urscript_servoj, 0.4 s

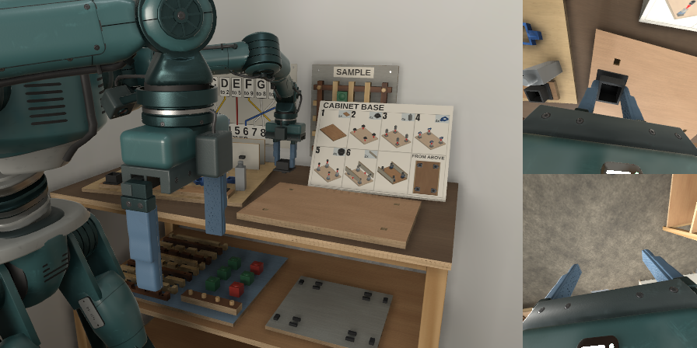R joints 100 48 -90 90 -83 98 -138, 502 -265 273, 0 0 -100, 0 100 0, 110. L joints 98 20 111 84 79 67 -14, 298 630 111, -1 0 -100, 100 -6 -1, 38. Torso joints 424. Base. Camera 716 -604 462, -36 89 -29, 93 37 0
servoj([1.7511, 0.8449, -1.5734, 1.5659, -1.4509, 1.7031, -2.4124]) # right
rq_move(0) # right
servoj([1.7075, 0.3525, 1.9378, 1.4699, 1.3782, 1.1764, -0.2424]) # left
rq_move(167) # left
set_torso([0.424])
set_base([0.000, 0.000, 0.0000])

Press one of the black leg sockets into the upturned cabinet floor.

servoj([1.6516, 0.3757, 1.9919, 1.4115, 1.4138, 1.1367, -0.2218]) # left
rq_move(186) # left
